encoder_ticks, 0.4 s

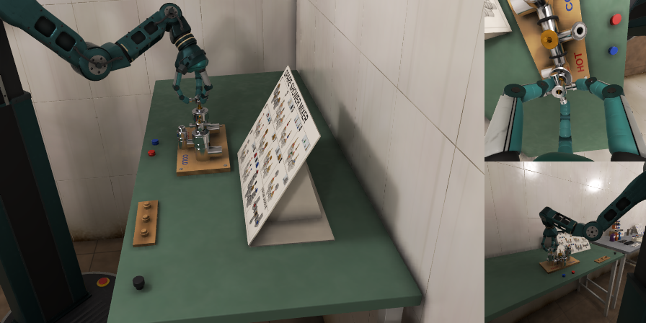R joints -78 33 79 -40 -100 -113, 252 462 991, 1 1 -100, -100 2 -1, 40, tips 0 -29 152, 24 14 152, -24 14 152. Torso joints 785. Base. Camera 1234 -488 1544, -56 66 -50, 78 63 -5
1163,2426,2950,1592,915,766,40,0,-29,152,24,14,152,-24,14,152,785,0,0,2048

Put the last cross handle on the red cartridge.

1163,2418,2932,1594,936,783,25,0,-18,148,12,6,147,-12,5,147,785,0,0,2048
